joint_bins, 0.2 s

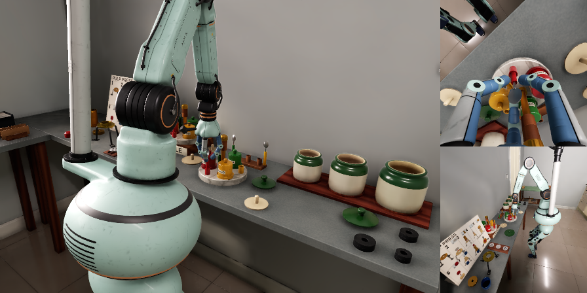R joints -14 24 132 -2 15 -7, 335 92 860, 2 3 -100, 93 38 3, 20, tips 0 -17 146, 16 9 146, -16 10 146. Torso joints 286. Base. Camera -534 -571 1322, 77 53 -36, 58 -82 2

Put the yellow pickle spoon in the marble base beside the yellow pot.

127 104 127 130 153 127 57 128 128 128 126 128 128 130 127 128 128 128 128 128
